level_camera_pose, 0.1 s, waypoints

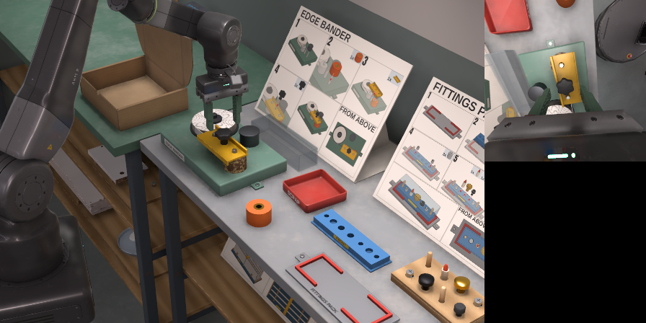R -62 957 1609, 0 100 0, -89 0 -46, 58. Base. Camera 1095, -1 55 83, 100 2 0
R484739652500600500411500454058 B500500500

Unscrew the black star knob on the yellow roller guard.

R484745652500600500416500446058
